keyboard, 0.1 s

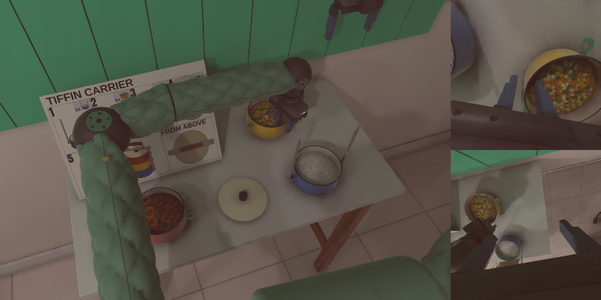R 335 602 834, 0 100 0, 94 0 35, 110. L 187 863 721, 0 100 0, -63 0 78, 30. Camera 918, 1 81 59, 100 -1 0

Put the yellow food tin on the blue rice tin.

-
